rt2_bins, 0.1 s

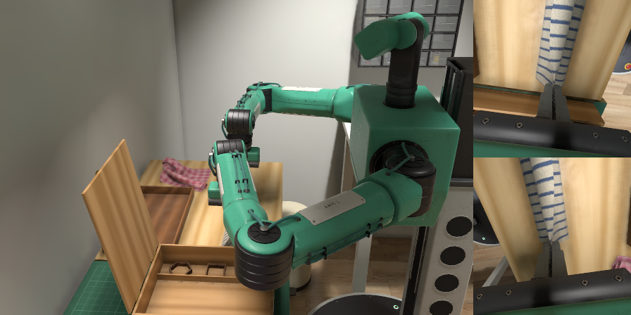R 473 -57 865, 0 0 -100, 100 -1 0, 2. L 476 160 865, 0 1 -100, -100 1 0, 2. Base. Camera 340 1185 1575, 10 -89 -44, -99 -10 -2

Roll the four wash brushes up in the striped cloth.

0 119 128 122 128 128 128 255 120 128 122 128 128 128 253 128 128 128
